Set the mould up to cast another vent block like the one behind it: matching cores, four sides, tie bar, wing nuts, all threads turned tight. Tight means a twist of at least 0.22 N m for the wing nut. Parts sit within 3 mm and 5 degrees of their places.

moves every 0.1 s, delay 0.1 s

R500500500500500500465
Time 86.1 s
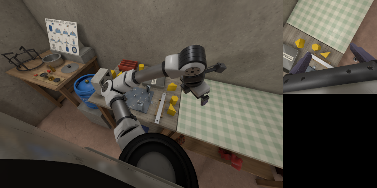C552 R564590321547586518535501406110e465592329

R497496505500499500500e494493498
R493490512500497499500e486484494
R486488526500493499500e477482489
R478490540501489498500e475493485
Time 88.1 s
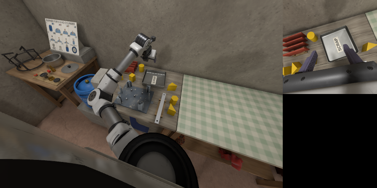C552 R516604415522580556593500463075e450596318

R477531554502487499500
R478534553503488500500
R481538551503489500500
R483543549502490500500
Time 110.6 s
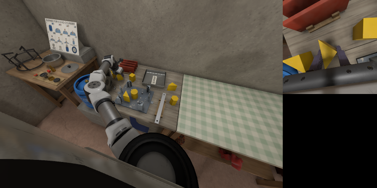C552 R452654429516593533588502452037e450585320

hold
R500488499
R502474496
R508459486500503500500
R515453474500507500500
R522456461500510500500
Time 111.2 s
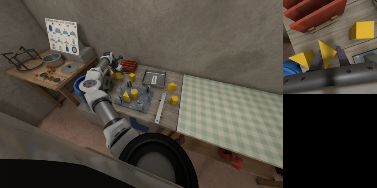C552 R454646427517593533587502451037e446579317

R528464452500512500500
R532473446500514500500
R533479444499515499500
R534484442499515499500
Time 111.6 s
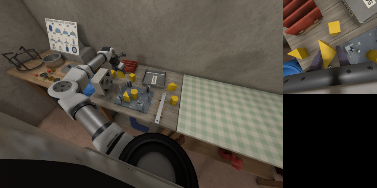C552 R464631409521593531579503439037e433568302

R534488442499515500500
R535492441499515500500
R535495441499515499500
R535499441499515499500
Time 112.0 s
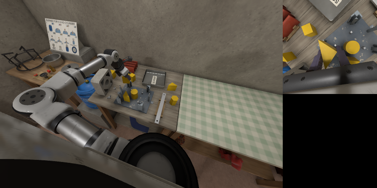C552 R477626386527593525565502424037e425562288

R534503442500515500500
R532509446500514500500
R528516452499513499500
R519528468499509499500
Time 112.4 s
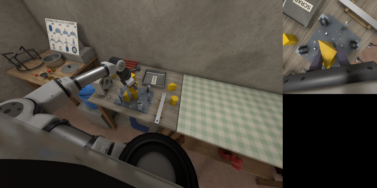C552 R491627363531593520549502413037e421561276

R509538485
R503538496
R501531500
R500517500
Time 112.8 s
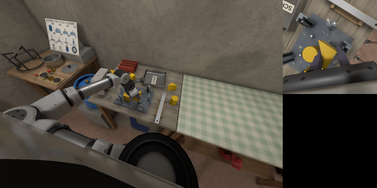C552 R496640354534593516542500409037e420567275

hold
R500500500
hold
hold
R499501500500501500500
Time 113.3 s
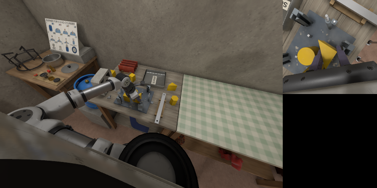C552 R496644354534593516542501409037e420569276

R499502501
R500505501500501499500
R500507500
R500509500
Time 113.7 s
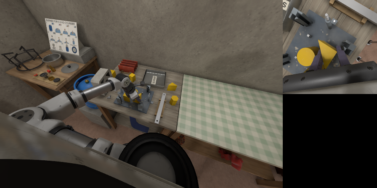C552 R496646354534593516541500409037e420570276

R500509500
R500510500
R500509500
R500508500
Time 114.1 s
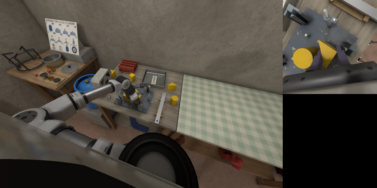C552 R496650354535592516541500409037e420572276

R500505500
R500503500
hold
hold
R500500500
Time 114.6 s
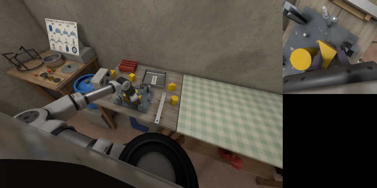C552 R496651354535593516540501409037e420573277

hold
hold
hold
R500500500500500500510
R500500500500500500506
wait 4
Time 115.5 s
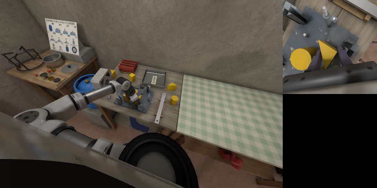C552 R496651354535593516541500409047e420573277

hold
hold
R500491500
R501480500500500500514
R503470502500501500500
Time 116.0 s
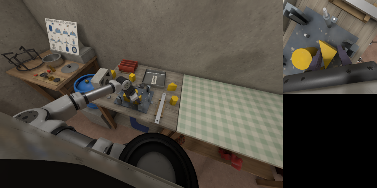C552 R496649354535592516541500409043e420573276

R509466506500502500500
R524468516501505498500
R540472525501509497500
R552479532501511496500
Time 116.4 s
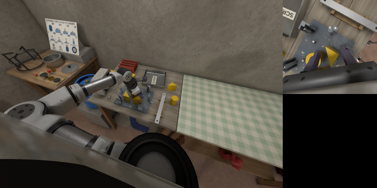C552 R502636358537592515536501407057e421567280

R556484534501512496500
R557489535501512496500
R557492535501512496500
R558496535501512496500
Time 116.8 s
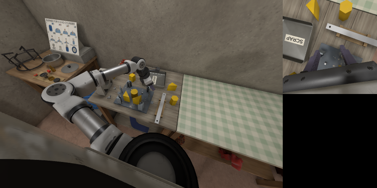C552 R524630372543590509520500402057e432569301

R558500534501512495500
R558505534501512495500
R557510533501511496500
R554519529501510497500
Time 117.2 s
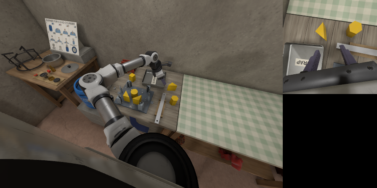C552 R548631386549587501503500400057e450575320

R547526524501508497500
R534528516501505498500
R520525509501502499500
R508516504
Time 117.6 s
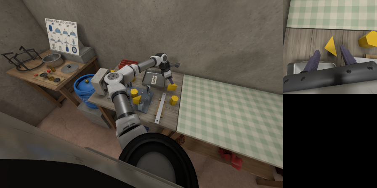C552 R564639393552585496493500400057e469583332

hold
hold
hold
R499500500
R500501500
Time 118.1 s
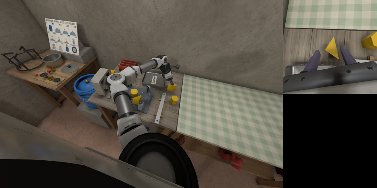C552 R567643394552585497493501400057e471585333

R502508500500500499500
R504516499
R505521499
R506521499
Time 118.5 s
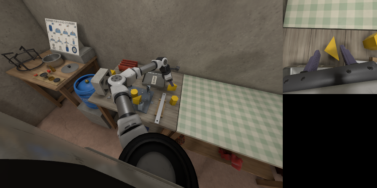C552 R568647394553585497493501400057e472587333

R506518500
R505514500
R502508500
R500503500
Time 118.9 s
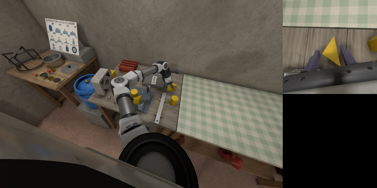C552 R570654394553585497492501400057e474591333

hold
R500500500500500500460
R500500500500500500460
R500500500500500500460
hold
R500500500500500500460
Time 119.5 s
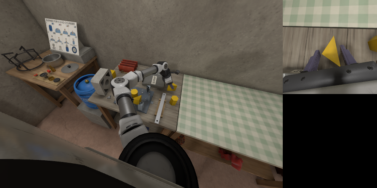C552 R570654394553585497492501400050e474591333

R500500500500500500462
hold
hold
R500488500
R497476500
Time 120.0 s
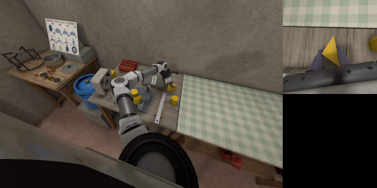C552 R570654394553585497492501400037e474591333

R487461499500498500500
R474456497500496500500
R460456497500494500500
R450462496500492500500
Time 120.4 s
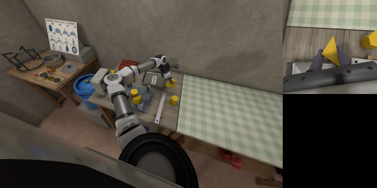C552 R563639393553585499496501400037e468584331

R443469496500491500500
R440475495499490500500
R438481495499490500500
R437486495500490500500
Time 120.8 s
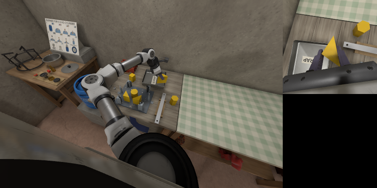C552 R540627392552585506510501400037e451577321

R437491496500490500500
R436495496500490500500
R436501495499490500500
R436506495499490500500
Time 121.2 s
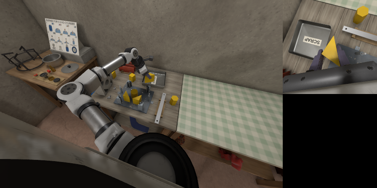C552 R514624390551585514524501403037e436575307

R438514495500490500500
R440522496500490500500
R449532497500492500500
R461539498500494501500
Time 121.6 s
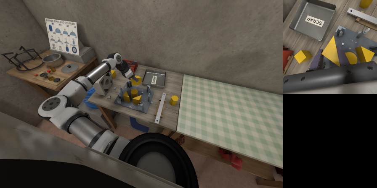C552 R489630388549585520537500407037e427578293

R477538499500496501500
R489529500
R497516500
hold
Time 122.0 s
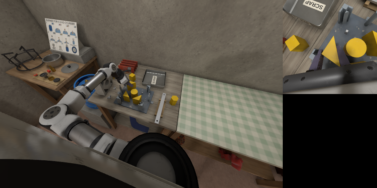C552 R481643388548585522541501409037e425586288

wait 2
R500500500
hold
R500501499500499499500
R500503499
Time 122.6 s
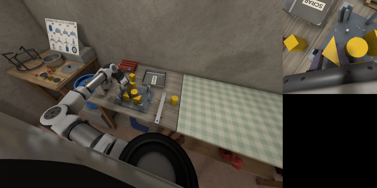C552 R481644388548585522541501409037e425586288

R500506499
R500508500
R500510500
R500510500
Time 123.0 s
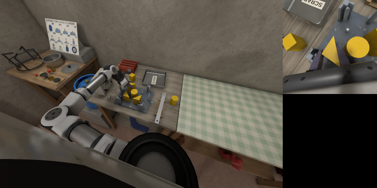C552 R481647387548585523542500409037e425588288

R500509500
R500508500
R500507500
R500505500
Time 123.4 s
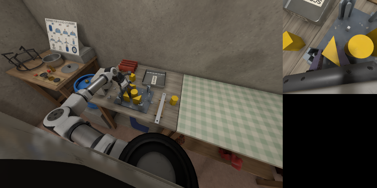C552 R481651388548585523542501409037e425590288

hold
R500501500
hold
hold
R500501500500500500510
R500501500500500500506
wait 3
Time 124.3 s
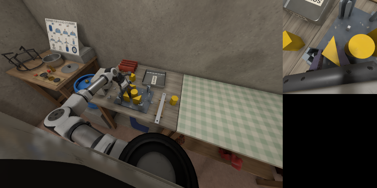C552 R481651388548585523542501409037e425590288

hold
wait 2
R500489500
R500477500
R500463500
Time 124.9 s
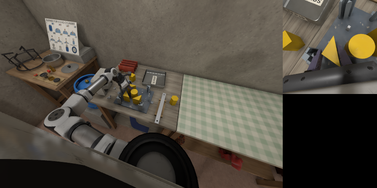C552 R481651387548585523542500409043e425590288

R500456500
R500458500
R500467500
R501482499
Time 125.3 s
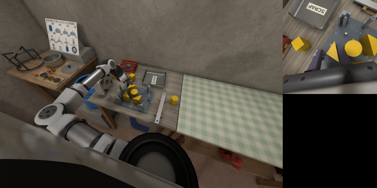C552 R480635388548585523542501409043e424582288

R501493500
R500499500
hold
hold
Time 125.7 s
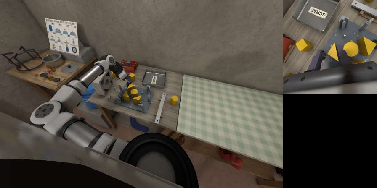C552 R481630388548585523542501409043e424579288

B502498503
B507492511
B515484523
B524476535
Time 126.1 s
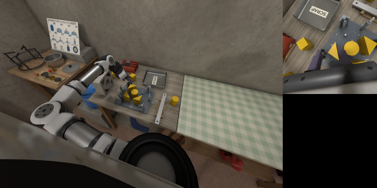C552 R481630388548585523542501409043e424579288

B531469545
B536465553
B539462557
B540462558
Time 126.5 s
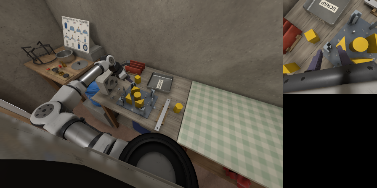C552 R481630388548585523542501409043e424579288

B538463555
B534467550
B528472541
B520480531
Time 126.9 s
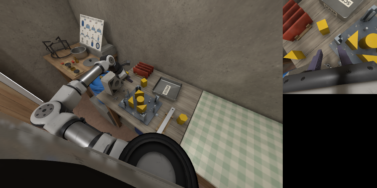C552 R480630388548585523542500409043e423579288

B512488519
hold
hold
hold
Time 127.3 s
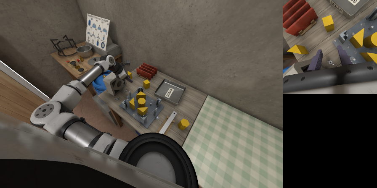C552 R481630388548585523542500409043e424579288

hold
hold
R500489502500498501514
R499478506499495501500
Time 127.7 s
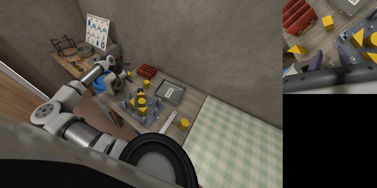C552 R481630388548585523542500409043e424579288

R497470516498487503500
R495472526496478505500
R495479533495472507500
R494488536493470507500
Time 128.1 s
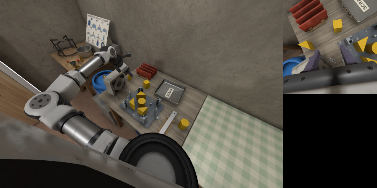C552 R479619395538588529561500421057e426570291

R493496537493469507500
R493503537492469506500
R493510536492469505500
R493515536491469504500
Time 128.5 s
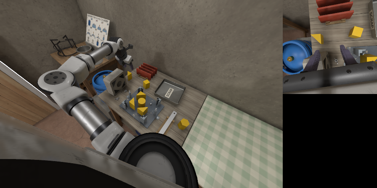C552 R476618410516594531588500453057e436558304

R493523536491469503500
R495532534491471502500
R495542530492475501500
R496547524494481501500
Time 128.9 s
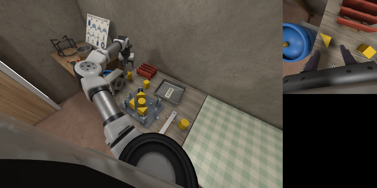C552 R474627424501597523600500493057e452560320

R497543515496489500500
R499533508498495500500
R499519503
hold
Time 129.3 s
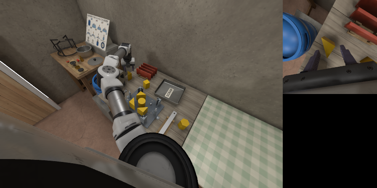C552 R473642430498598518600501507057e464572330

hold
hold
hold
R500508500500499500500
R499517499
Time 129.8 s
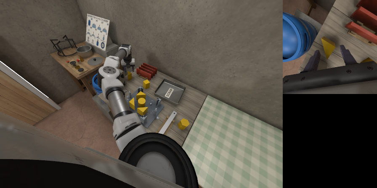C552 R473643430498598518600501507057e465573330

R499523500
R499522501
R500519502500500501500
R500514501
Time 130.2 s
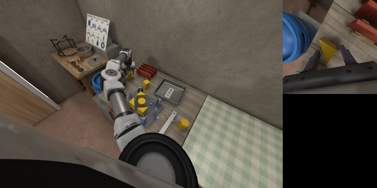C552 R473651430498598518600501508057e466577330

R500508500
R499503500
hold
R500500500500500500460
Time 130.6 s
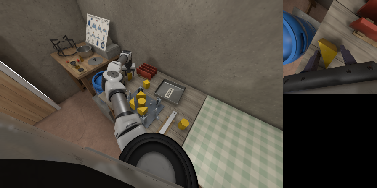C552 R473654430497598518600502508057e467579331

R501500500500500500460
R500500500500500500460
R500500500500500500460
R500500500500500500462
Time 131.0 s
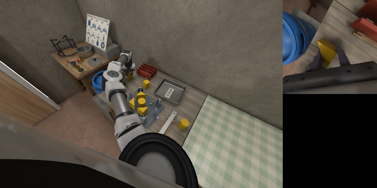C552 R473654430497598518600502508038e467579331

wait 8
R500489500
R501476498
R506462489
R513457477
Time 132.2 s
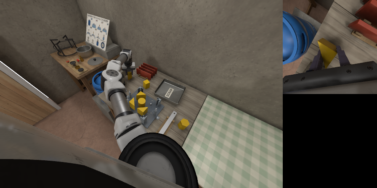C552 R473650430497598518600502508037e466576330

R521458464
R526465454
R530473448
R531478446
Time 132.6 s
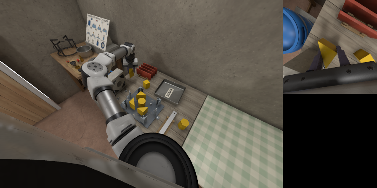C552 R480634417497598519600502508037e454561321

R533483445
R533487444e484481477
R534491444e483493480
R533494444e482505483
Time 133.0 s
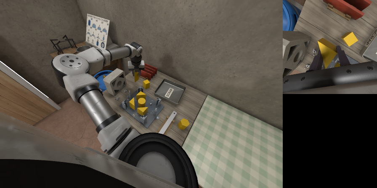C552 R493627396497598519600501508037e446549311

R534496444e486503486
R534498444e491500489
R534501444e492507494
R534506445e494509498
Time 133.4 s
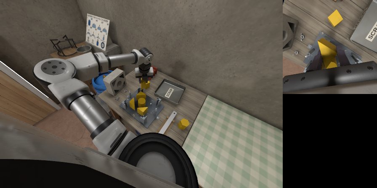C552 R506625373498598519600501508037e440549304

R530512451
R525518460
R516529475
R507537489
